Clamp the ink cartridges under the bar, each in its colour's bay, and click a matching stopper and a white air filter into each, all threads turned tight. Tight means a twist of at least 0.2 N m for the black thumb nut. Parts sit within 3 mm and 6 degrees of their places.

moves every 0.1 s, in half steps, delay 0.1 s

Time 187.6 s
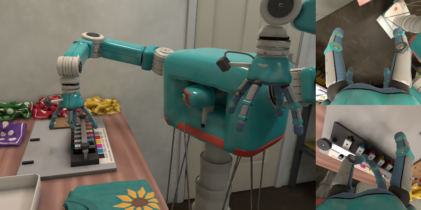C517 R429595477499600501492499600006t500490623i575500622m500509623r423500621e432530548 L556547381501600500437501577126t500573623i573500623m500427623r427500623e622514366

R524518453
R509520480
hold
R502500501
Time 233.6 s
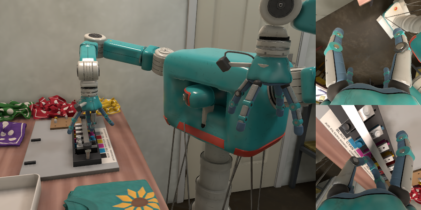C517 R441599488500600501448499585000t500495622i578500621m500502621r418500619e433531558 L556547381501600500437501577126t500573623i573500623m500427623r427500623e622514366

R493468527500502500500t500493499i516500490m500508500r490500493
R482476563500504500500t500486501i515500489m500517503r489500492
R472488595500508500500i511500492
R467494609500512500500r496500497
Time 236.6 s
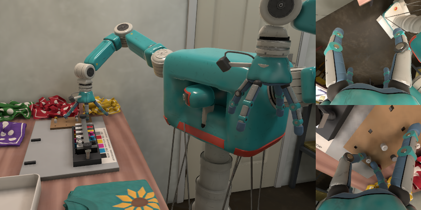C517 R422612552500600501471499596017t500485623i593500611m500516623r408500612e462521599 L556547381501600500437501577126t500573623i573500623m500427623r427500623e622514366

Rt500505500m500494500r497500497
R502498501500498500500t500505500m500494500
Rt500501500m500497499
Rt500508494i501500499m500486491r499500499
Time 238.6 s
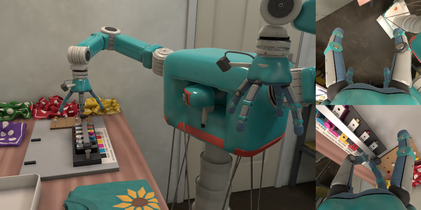C517 R427590512500600501468499595006t500490622i580500620m500509622r421500621e446524583 L556547381501600500437501577126t500573623i573500623m500427623r427500623e622514366

R518500385r501500501e451514396
R514516404r503500501
R512530425
R508538457i499500501r501500500
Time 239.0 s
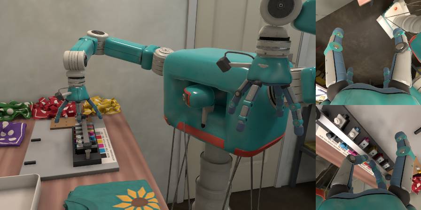C517 R430592489500600501468499595006t500490622i576500621m500509622r423500622e435528562 L556547381501600500437501577126t500573623i573500623m500427623r427500623e622514366

R503536485r501500500
R501522498
hold
R502498501500500500500
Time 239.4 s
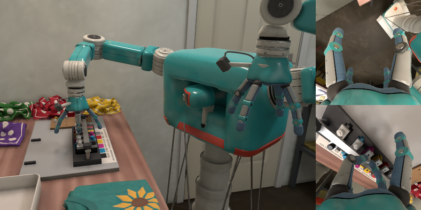C517 R431599485500600501468499595006t500490622i575500622m500509622r425500622e433532555 L556547381501600500437501577126t500573623i573500623m500427623r427500623e622514366

hold
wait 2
R499502502
R498508503
R499512502497500500500
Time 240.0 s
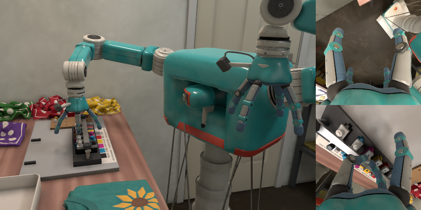C517 R430600485500600501468499595006t500490622i575500622m500509622r425500622e433532556 L556547381501600500437501577126t500573623i573500623m500427623r427500623e622514366

R502512501
R502506501500500500500
hold
hold
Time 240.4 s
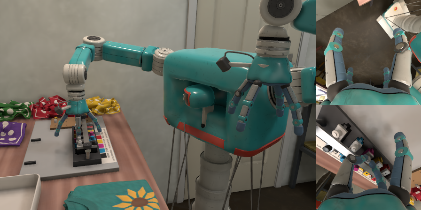C517 R430602485500600500468500595006t500490622i575500622m500509622r425500622e433533556 L556547381501600500437501577126t500573623i573500623m500427623r427500623e622514366

hold
Rt500511494m500485491
Rt500501500m500499500
Rt500499500m500501500
Rt500497500m500502500
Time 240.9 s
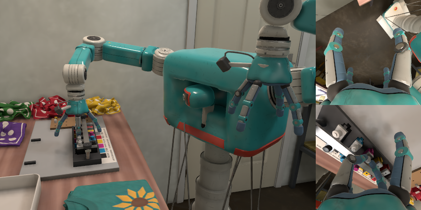C517 R430602485500600500468500595008t500489623i575500622m500511623r425500622e433533556 L556547381501600500437501577126t500573623i573500623m500427623r427500623e622514366

Rt500497499m500503499
Rt500495500i506500497m500505500r494500497
Ri512500494m500505500r489500494
Ri512500493r488500494
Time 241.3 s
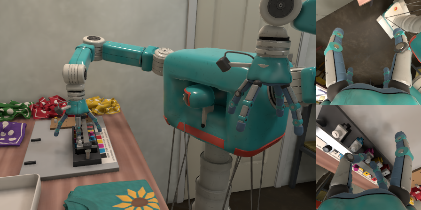C517 R430602485500600500468500595017t500485623i578500621m500515623r422500620e433533556 L556547381501600500437501577126t500573623i573500623m500427623r427500623e622514366

Ri511500493r487500491
Rr489500492
R502494501i506500496
R502486501r495500496
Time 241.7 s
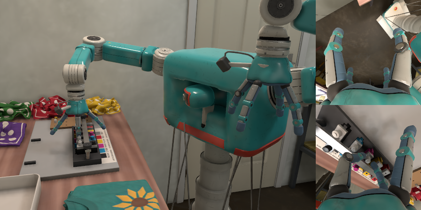C517 R430602485500600500468500595021t500483623i590500614m500517623r407500611e433533556 L556547381501600500437501577126t500573623i573500623m500427623r427500623e622514366

R502478501i503500497
R502476501i503500497
R502482501
R500490500
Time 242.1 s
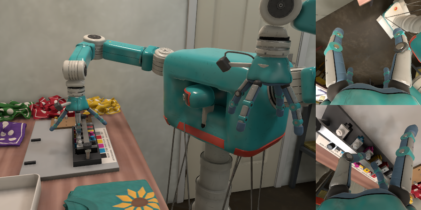C517 R430598485500600500468500595021t500483623i590500614m500517623r404500609e433532556 L556547381501600500437501577126t500573623i573500623m500427623r427500623e622514366

R500496500
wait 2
Rt500504500i506500495m500496500
R502498501503500500500
Rt500504500m500496500
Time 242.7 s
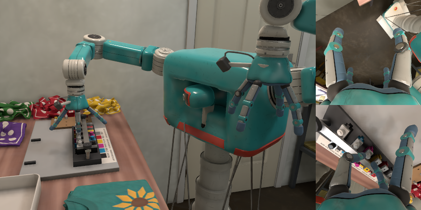C517 R430598485500600500468500595019t500484623i591500613m500517623r404500609e433532556 L556547381501600500437501577126t500573623i573500623m500427623r427500623e622514366

R500496500500500500500t500505500m500495500
hold
R502498501t500505500m500495500
Rt500505500m500495500
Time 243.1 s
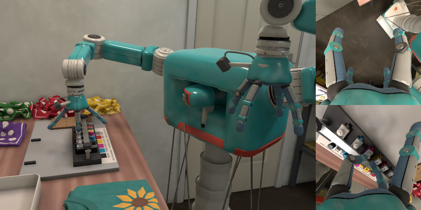C517 R430598485500600501468499595008t500490623i596500609m500511623r404500609e433532556 L556547381501600500437501577126t500573623i573500623m500427623r427500623e622514366

R502500501t500505500m500495500
R500500500t500505500m500495500
R500502500t500503499m500495498
R502504501t500513492i499500501m500480487r503500502
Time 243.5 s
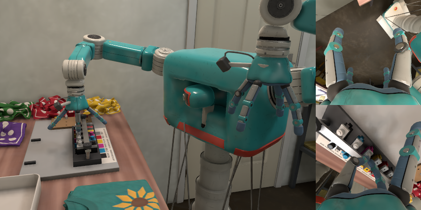C517 R430598485500600501468499595000t500495623i596500609m500507624r404500609e433532556 L556547381501600500437501577126t500573623i573500623m500427623r427500623e622514366

R502506501t500517488i494500505m500475481r505500504
R500508503i493500506m500475482r505500504
R500514503501500498500t500526478i494500505m500464465r505500504
R501520506t500528474i495500504m500462458r505500504
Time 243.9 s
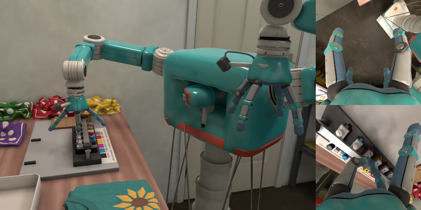C517 R430599485500600501468499595000t500497622i592500612m500505623r408500612e433532556 L556547381501600500437501577126t500573623i573500623m500427623r427500623e622514366

R501526506504500498500i495500503r506500504
R500532507m500462459r506500504
R501536508i498500502r506500504
Ri495500503r506500503
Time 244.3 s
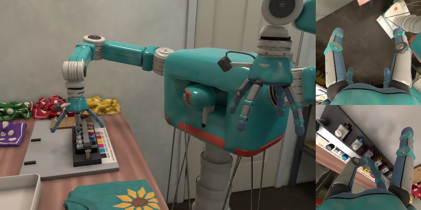C517 R430599485500600501468499595000t500498622i585500617m500505622r414500616e433533555 L556547381501600500437500577126t500573623i573500623m500427623r427500623e622514366

Rt500528475r506500503
Rr505500503
Ri497500501r505500502
R500530507i498500501
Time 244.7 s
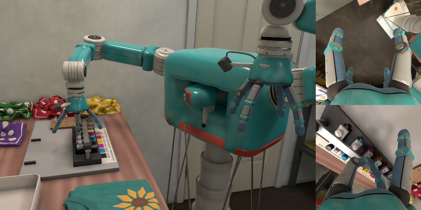C517 R430599485499600501468499595000t500498622i581500620m500504622r421500620e433533555 L556547381501600500437500577126t500573623i573500623m500427623r427500623e622514366

R502510504i498500501
R503490502501500498500i497500501
R504486501
R504486501499500502500i498500501
